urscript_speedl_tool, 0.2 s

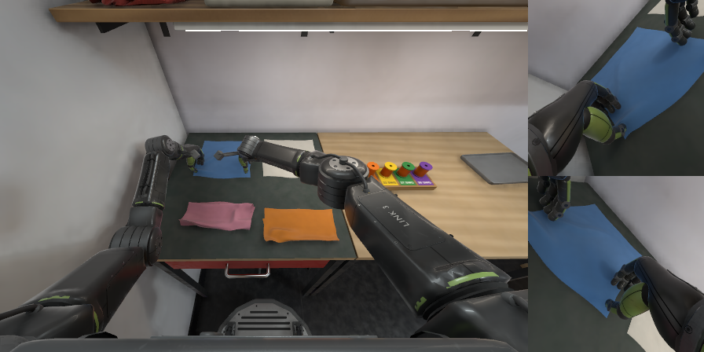R -81 566 545, -1 100 3, -24 -3 97, 28, tips 15 26 124, 21 68 125, 4 69 125, -12 69 122, -28 70 109. L -280 566 548, 1 100 3, -25 3 -97, 29, tips 15 -25 124, 21 -69 125, 4 -69 125, -12 -69 122, -28 -72 109. Base. Head 0 49. Camera 1414, 0 75 66, 100 0 0

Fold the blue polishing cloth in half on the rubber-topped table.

speedl(in_tool([-0.003, 0.007, -0.002, -0.02, -0.01, 0.00]), a=5) # right
rq_move(159) # right
set_thumb([0.000, -0.007, 0.000]) # right
set_index([0.000, 0.015, 0.000]) # right
set_middle([0.000, 0.014, 0.000]) # right
set_ring([0.000, 0.015, 0.000]) # right
set_little([0.000, 0.017, 0.000]) # right
speedl(in_tool([-0.003, -0.009, 0.000, 0.00, 0.00, 0.00]), a=5) # left
rq_move(158) # left
set_thumb([0.000, 0.014, 0.000]) # left
set_index([0.000, -0.014, 0.000]) # left
set_middle([0.000, -0.014, 0.000]) # left
set_ring([0.000, -0.014, 0.000]) # left
set_little([0.000, -0.015, 0.000]) # left
set_base([0.000, 0.000, 0.00])
set_head([0.00, 0.00])
